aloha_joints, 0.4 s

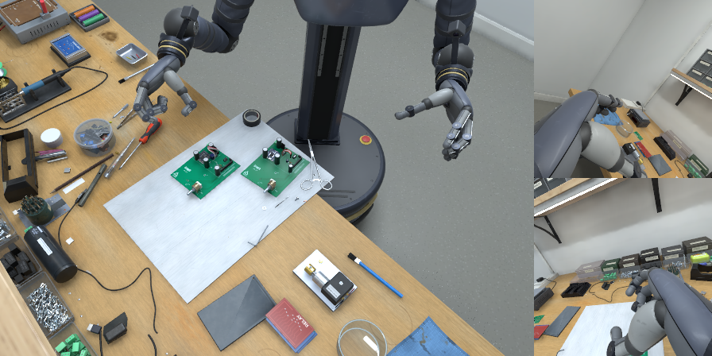R joints -14 16 33 140 29 -60 61, 453 -374 169, 75 41 -52, 57 -80 19, 33, tips 16 14 111, 16 79 110, 6 43 74, -10 40 66, -21 39 60. L joints -7 16 -10 139 7 -40 82, 484 113 202, 59 -79 -19, -81 -55 -21, 96, tips 15 12 123, 21 -106 124, 4 -106 125, -13 -107 122, -28 -104 102. Torso joints 608. Camera 1020 -161 795, -57 -2 -82, -4 100 1
[-0.129, 0.274, -0.182, 2.432, 0.129, -0.693, 1.429, 1.00, 0.015, 0.012, 0.123, 0.021, -0.106, 0.124, 0.004, -0.106, 0.125, -0.013, -0.107, 0.122, -0.028, -0.104, 0.102, -0.248, 0.282, 0.579, 2.452, 0.514, -1.055, 1.065, 0.34, 0.016, 0.014, 0.111, 0.016, 0.079, 0.110, 0.006, 0.043, 0.074, -0.010, 0.040, 0.066, -0.021, 0.039, 0.060, 0.608]

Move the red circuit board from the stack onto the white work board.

[-0.128, 0.274, -0.182, 2.431, 0.130, -0.692, 1.429, 1.00, 0.015, 0.012, 0.123, 0.021, -0.106, 0.124, 0.004, -0.106, 0.125, -0.013, -0.107, 0.122, -0.028, -0.104, 0.102, 0.069, 0.279, 0.231, 2.302, 0.190, -1.263, 1.118, 0.27, 0.016, 0.018, 0.107, 0.016, 0.076, 0.108, 0.006, 0.043, 0.073, -0.010, 0.040, 0.065, -0.021, 0.039, 0.059, 0.608]
